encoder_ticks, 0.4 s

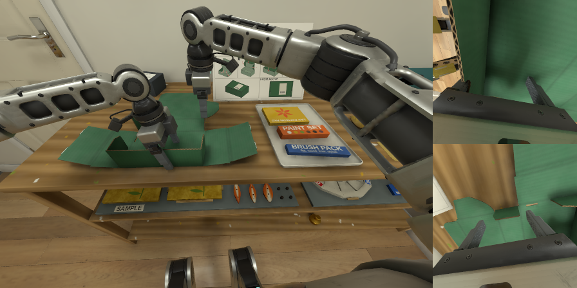R joints 96 9 -86 62 89 -95 -30, 550 -36 888, 9 -1 -100, -99 12 -9, 88. L joints 87 34 -87 103 94 -84 -29, 419 77 817, -4 -17 -98, 99 -13 -2, 96. Torso joints 270. Base. Head -8 46. Camera 117 -12 1144, 69 -10 -72, -15 -99 0
3143,2150,1069,2748,3055,970,1702,88,3039,2439,1060,3221,3118,1093,1718,96,270,0,0,2048,1952,2572

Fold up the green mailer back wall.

3091,2165,1057,2786,3027,1006,1726,88,3024,2428,1052,3192,3132,1090,1698,97,269,0,0,2048,1951,2572
